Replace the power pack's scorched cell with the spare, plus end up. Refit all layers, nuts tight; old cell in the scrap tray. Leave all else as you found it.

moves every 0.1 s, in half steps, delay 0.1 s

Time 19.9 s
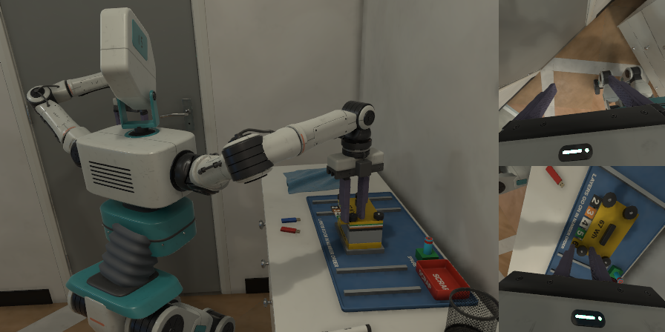C522 R559625470499600500598501521034e496566431 L380614631500600500585500448128e312563603

R500500500498616499500e491480508
R500498500500616497500e497500500
R500500500501614498500e497500500
R500500500500614500500e501502498
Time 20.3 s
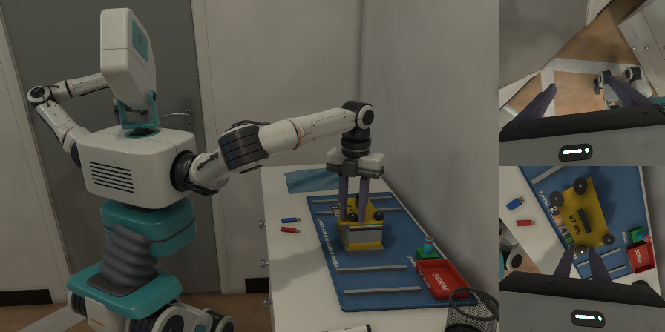C522 R559625470500600500578500437034e494561433 L380614631500600500585500448128e312563603

R500500500500616500500e500496500
R500500500500616500500e500498500
R500500500500614500500e500500500
R502500501498614499500e499500502
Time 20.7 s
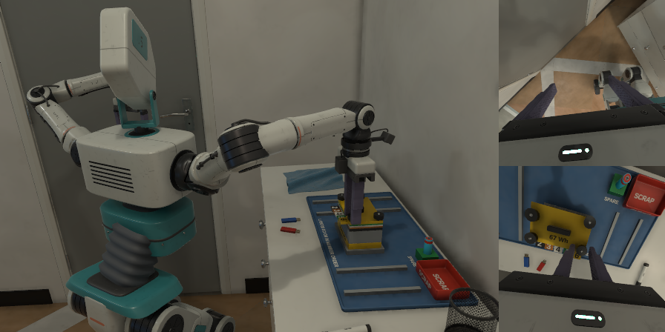C522 R559625470499600500500500400034e494561433 L380614631500600500585500448128e312562603

R500500500498616499500e501504498
R500500500500616500500e500500500
R500500500500614500500e499498502
R500500500500614500500e500500500
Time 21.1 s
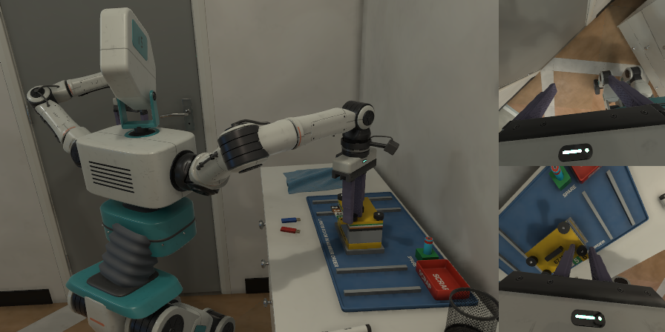C522 R559625470500600500423500436034e494561433 L380614631500600500585500448128e312563603

R500500500500616500500e500498500
R500500500500612500500e501504498
R500500500500588500500
R500500500500560500484
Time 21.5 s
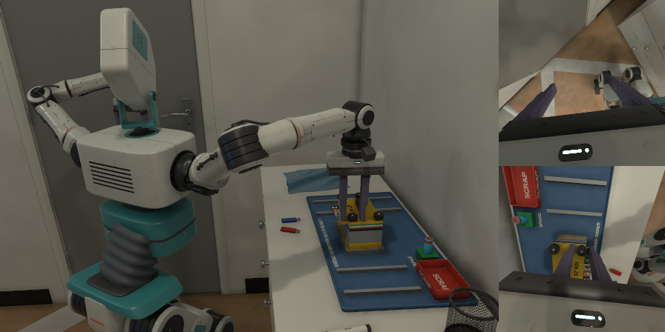C522 R559625470500600500401500516034e494561433 L380615631500600500585500448128e312563603

R500500500500532500500e500494503
hold
hold
hold
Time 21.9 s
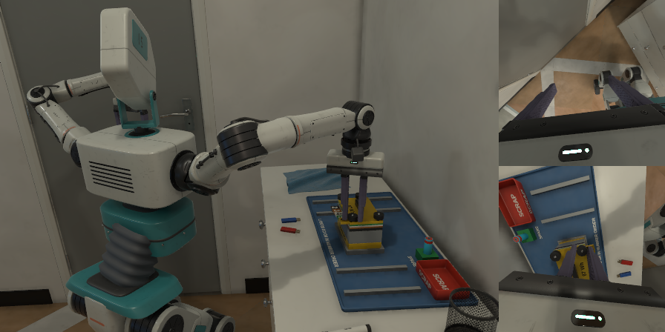C522 R559625470500600500406500535025e493560434 L380614631500600500585500448128e312563603

hold
R500500500500492500500
R500500500500450500492
R500500500500404500500
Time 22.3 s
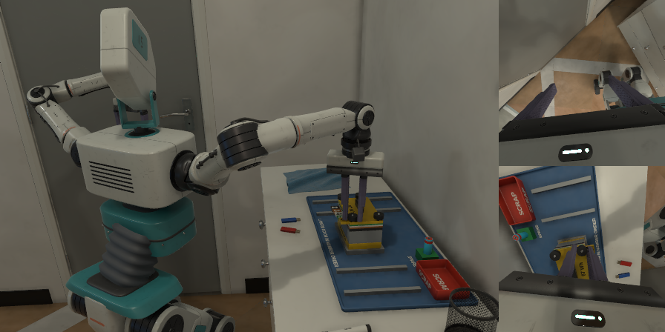C522 R559625470500600500404500528025e493560434 L380614631500600500585500448128e312563603

R500500500500386500500
R500500500500384500500e514540486
R500500500500384500500
R500500500500384500500
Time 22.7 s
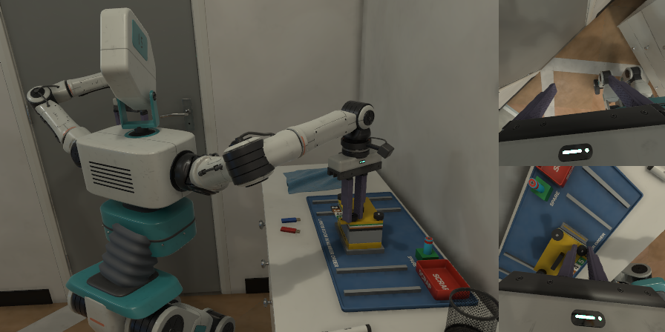C522 R559625470500600500416500445025e496567431 L380615631500600500585500448128e312563603

R500500500500384500500
R500500500500384500500
R500500500500382500500e504508498
R500500500500382500500e499494502
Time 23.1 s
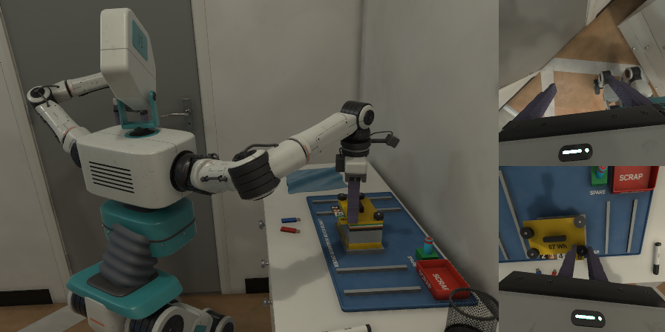C522 R559625470500600500490500400025e498574429 L380614631500600500585500448128e312563603

R500500500500384500500e499496502
R500500500500384500500e503504500
R500500500500384500500e502500501
R500500500500384500500e502498501
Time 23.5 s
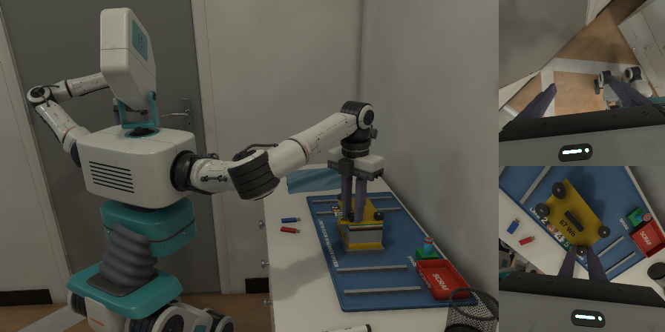C522 R559625470500600500572500430025e498573429 L380614631500600500585500448128e312563603

R500500500500382500500e502498501
R500500500499382502500
R500500500499384502500e502498501
R500500500502384501500
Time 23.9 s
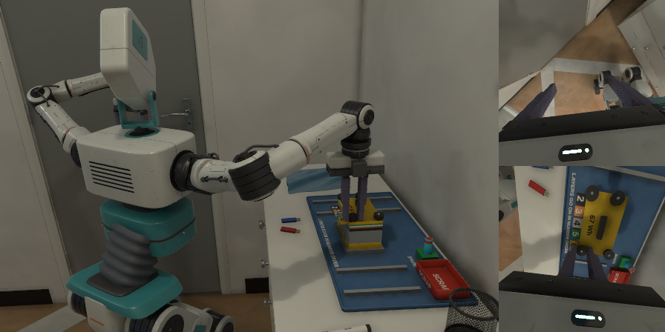C522 R559625470500600500599500513025e498574429 L380614631500600500585500448128e312563603

R500500500502382501500e499494502
R500500500500382500500
R500500500500384500500e499496502
R500500500499386502510
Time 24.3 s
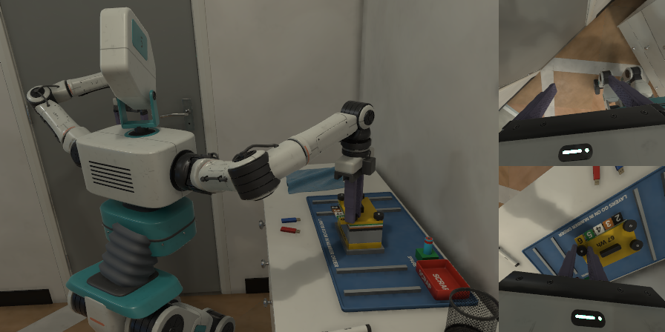C522 R559625470500600500552500586025e498574429 L380615631500600500585500448128e312563603

R500500500500404500500
R500500500500428500500
R500500500500460500500
hold
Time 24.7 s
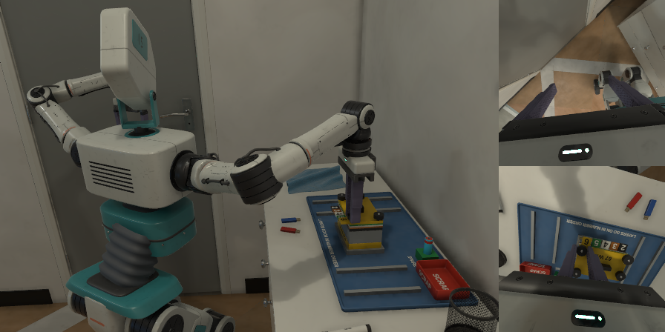C522 R559625470500600500489500599032e499576429 L380614631500600500585500448128e312563603

hold
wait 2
R500500500500550500500
R500500500500600500500
R498498499498614499500
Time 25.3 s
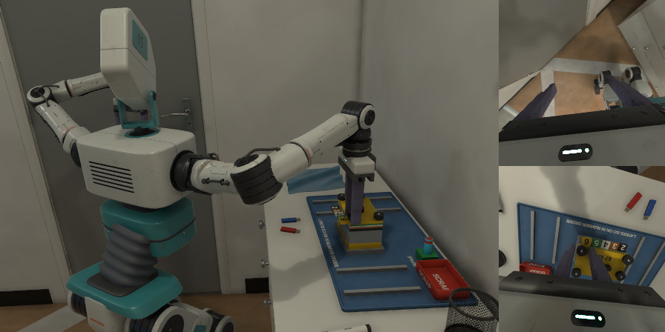C522 R559625470500600500503500600035e499575429 L380614631500600500585500448128e312563603

R500500500500616500500
R500500500500616500500
R500500500500616500500
R500500500500618500500
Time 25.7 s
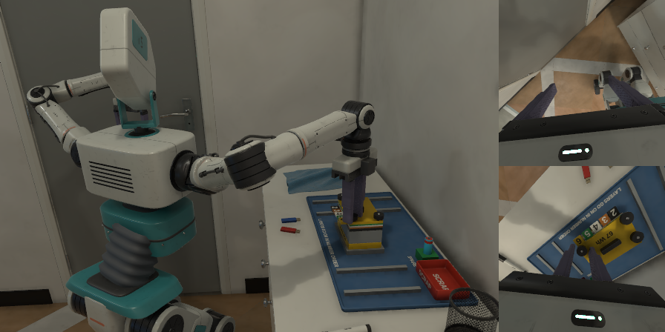C522 R559625470500600500579500561035e496568431 L380614631500600500585500448128e312563603

R500500500500618500500
R500500500501616498500e491480508
R500500500501616498500e495492503
R500500500500616500500e499496502
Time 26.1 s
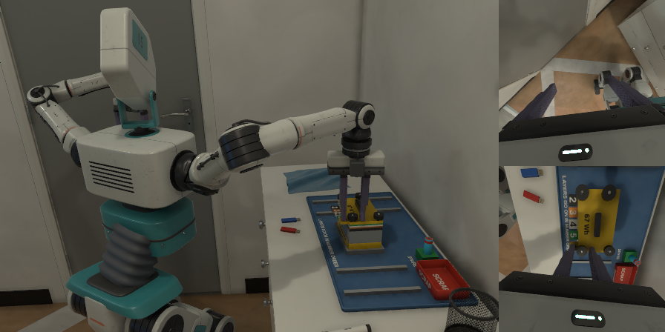C522 R559625470500600500597500476035e494561433 L380614631500600500585500448128e312563603

R500500500500616500500e503506497
R500500500500616500500e500500500
R500500500500616500500e499498502
R500498500498618499500e499498502
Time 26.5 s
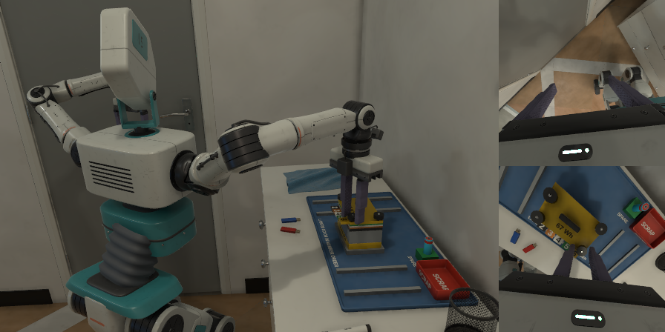C522 R559625470499600500542500409035e494561433 L380614631500600500585500448128e312563603

R500500500498616499500e499498502
R500500500500616500500e501502498
R500500500500618500500e500500500
R500500500500616500500e499498502
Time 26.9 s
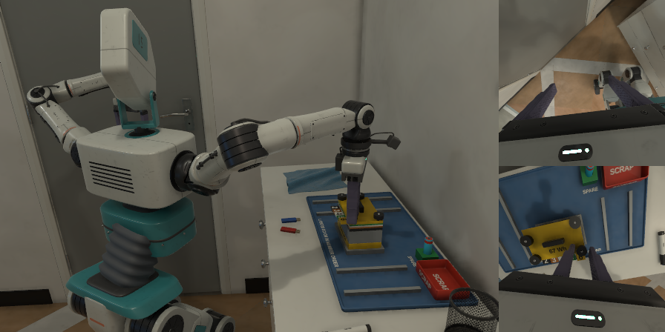C522 R559625470500600500455500411035e494560433 L380614631500600500585500448128e312563603

R499500502500616500500e501504498
R500500500500618500500e500498500
R500500500500614500500e500500500
R500500500500594500500
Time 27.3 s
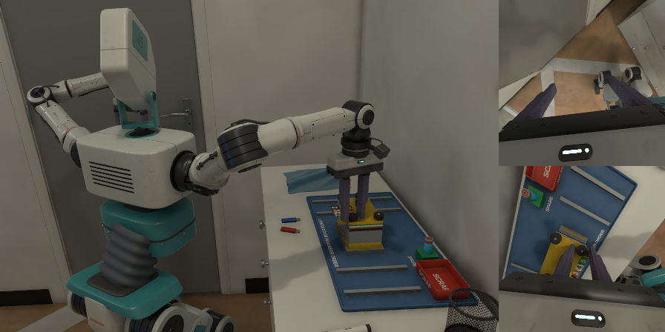C522 R559625470500600500402500480035e493560433 L380614631500600500585500448128e312563603

R500500500500570500483e496484507
R500500500499540502500
hold
hold
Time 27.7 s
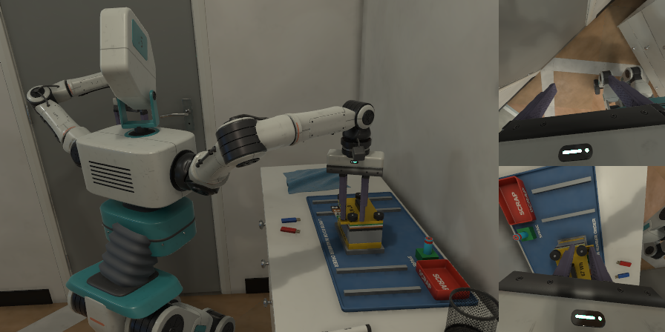C522 R559625470500600500406500534035e493558435 L380614631500600500585500448128e312562603

hold
hold
R500500500500492500500
R500500500500450500493
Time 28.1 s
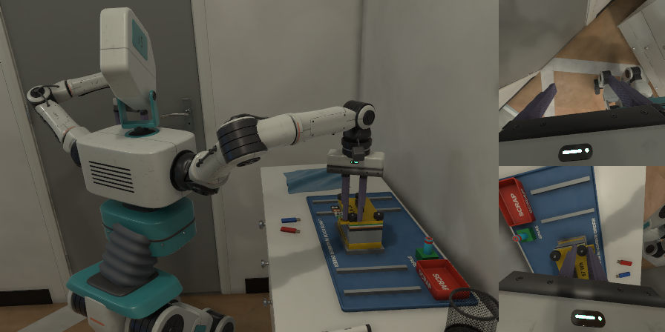C522 R559625470499600500406499534024e493558435 L380614631500600500585500448128e312563603

R500500500501406498504
R500500500501388498500e511542480
R500500500500384500500
R500500500500384500500
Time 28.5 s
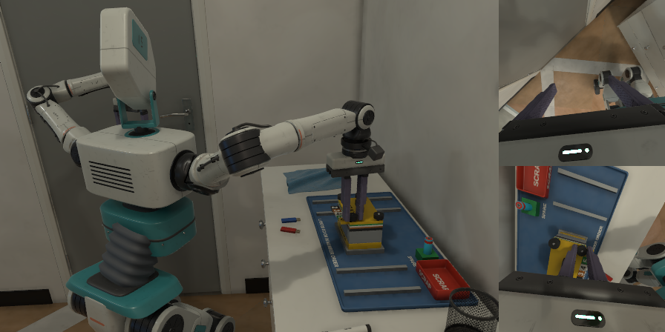C522 R559625470500600500403500476023e495564432 L380614631500600500585500448128e312563603

R500500500500384500500
R500500500500382500500e515536491
R500500500500382500500
R500500500500384500500e504508498
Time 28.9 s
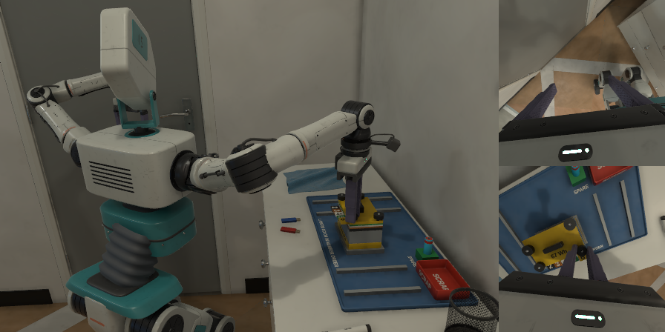C522 R559625470500600500459500409023e498572429 L380614631500600500585500448128e312563603

R500500500500384500500
R500500500500384500500e499496502
R500500500500384500500
R500500500500382500500e499496502
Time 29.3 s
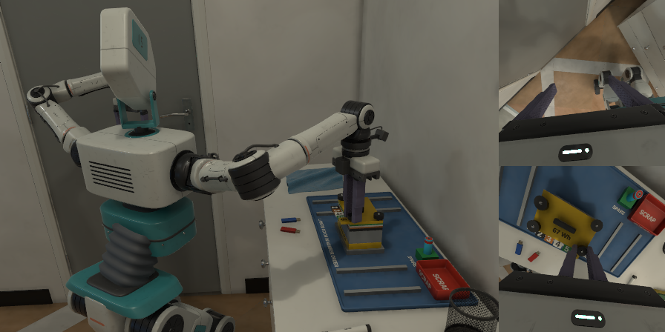C522 R559625470500600500545500411023e498573429 L380614631500600500585500448128e312563603

R500500500500382500500
R500500500500384500500e500498500
R500500500500384500500
R500500500500382500500e499494502
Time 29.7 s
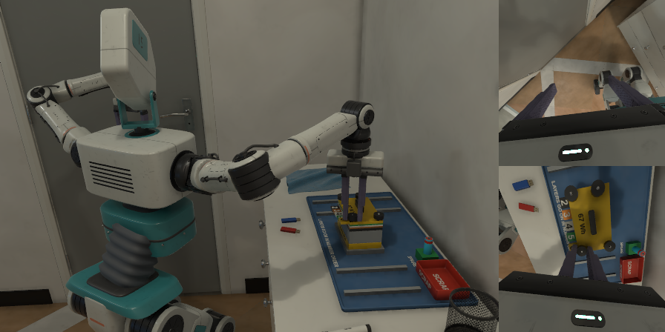C522 R559625470500600500598500480023e498573429 L380614631500600500585500448128e312563603

R500500500499382502500
R500500500500384500500e500494503
R500500500500384500500
R500500500499384502500e502500501
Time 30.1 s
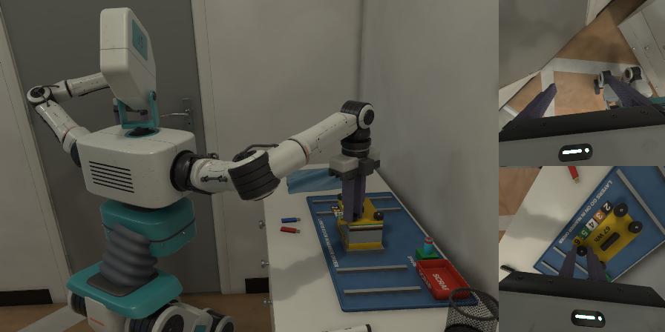C522 R559625470500600500577500564023e498573429 L380614631500600500585500448128e312563603

R500500500499386502511e500494503
R500500500500404500500
R500500500500428500500
R500500500500460500500
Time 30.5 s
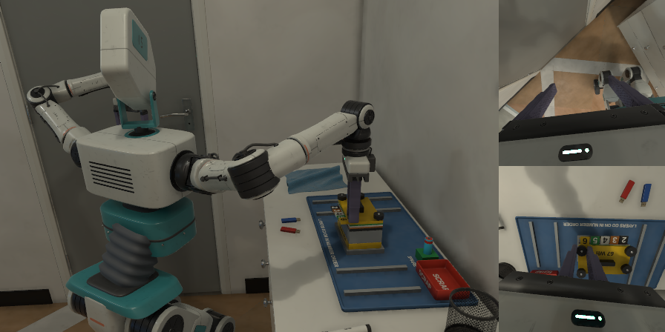C522 R559625470500600500505500600023e498574429 L380614631500600500585500448128e312563603

R500500500499486502500
hold
hold
hold
